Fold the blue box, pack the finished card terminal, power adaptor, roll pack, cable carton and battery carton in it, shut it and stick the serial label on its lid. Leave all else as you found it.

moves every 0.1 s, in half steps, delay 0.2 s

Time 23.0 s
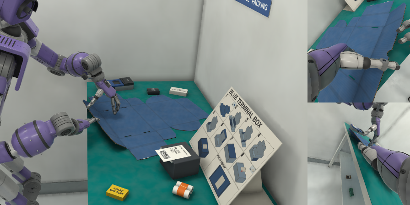C527 R437708557509596525532473591028t555604574i526641601m505654602r480650587e362688494 L454695613480598503404480518096t569512611i521394624m503393625r487393622e390667667

R481512507502512500500r501497505 L512484502497524492500m501500500
R481512507502512500500r501497505 L512492502496526497500t494499500
R483512506504510497500 L514496502496524497500
R483512506504510497500e464486503 L514496500497524496500
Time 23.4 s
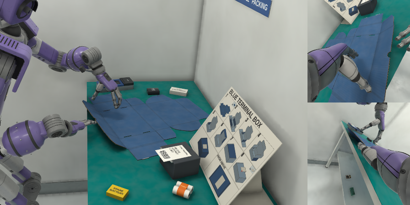C527 R432710558512596526540471587028t555604574i526641601m505654602r482647594e352687499 L456690614487599505408486536096t519513623i521394624m504393625r487393622e390664670

R487508506502508500500r500499501 L514496496497526496500
L515496494496526497500
L515496494496526497500
L516498496497524496500
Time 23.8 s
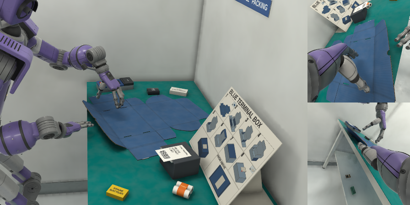C527 R429712559514595527545469584028t555604574i526641600m505654602r482645598e346685499 L460689613491599504416490554096t515512623i521394624m504393625r487393622e391663670

L515498494497526496500
L515498492497526496500
L517500490496524497500
L519500491496524497500
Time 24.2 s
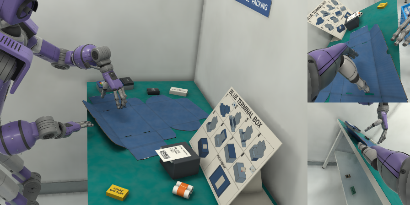C527 R429712559514595527545469584028t555604574i526641600m505654602r482645598e346685499 L464688612495600504430494571096t515512623i521394624m504393625r487393622e394662670

L521500489497526496500
L521500487497526496500
L519500487497526496500
L519500487497526496500
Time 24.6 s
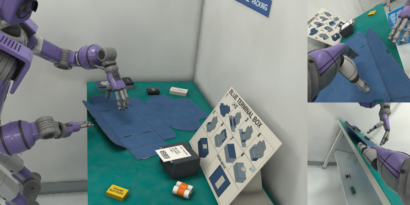C527 R429712559514595527545469584028t555604574i526641600m505654602r482645598e346685499 L468688609498600502445497584096t515512623i521394624m504393625r487393622e398661667

L515500492498516498500
L505500495498506500500
hold
hold
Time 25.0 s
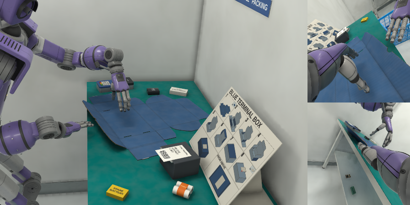C527 R429712559514595527545469584029t555604574i526641600m505654602r482645598e346685499 L471688607499600500456500590096t515512623i521394624m504393625r487393622e402661664

hold
Lt500502500i500497499
Lt500509496i500490495m500494497r500497499
Lt499516491i500482489m500487492r500490495
Lt501520487i500480485m500480486r500484489
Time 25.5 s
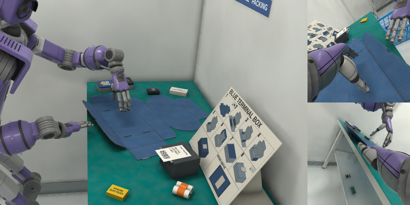C527 R429712559514595527545469584029t555604574i526641600m505654602r482645598e346685499 L471688607499600500456500590096t515515622i521391623m504392625r487393621e402661664

Lt501516487i500483487m500485488r500483487
Li500490490m500488490
Lt499504496i500496495r500491493
Lt499501498r500495496
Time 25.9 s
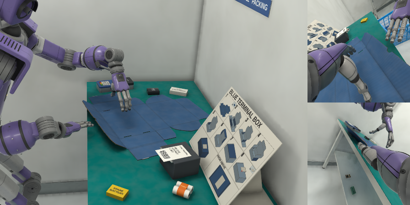C527 R429712559514595527545469584029t555604574i526641600m505654602r482645598e346685499 L471688607499600500456500590096t516534609i521373610m504374612r487376610e402661664

hold
R500504502e501498494 L506508503
R503510506500502500500e503496490 L513518506r500499499
R503512508500504500500e503498490 L515522508500498500500
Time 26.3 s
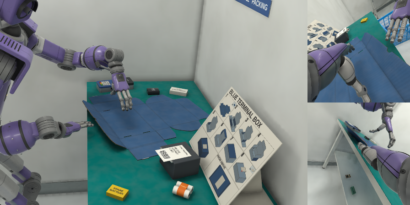C527 R429712559514595527545469584029t555604574i526641600m505654602r482645598e347685499 L471688607499600500456500590096t515536606i521370607m504370608r487370605e402661664

R503508508500504500500e503500492 L515522508
R503506506500504500500 L511524507500498498500
R505508505500504498500 L509524505
R507508507500504500500e503502504 L509526505502498500500
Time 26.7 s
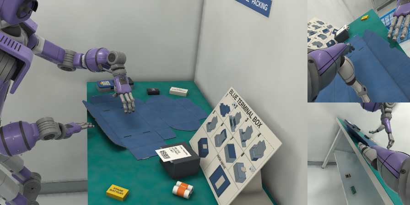C527 R430714561515595527547469583029t555604574i526641600m505654602r482645598e347685498 L474693609499600500455500590096t515536606i521370607m504370608r487369604e402662663

R507504509e510502497 L511524507
R507502507500502500500e511502492 L509524505500498500500
R507500507e509502491 L506524503500496500500
R507500505500502500500 L504524501
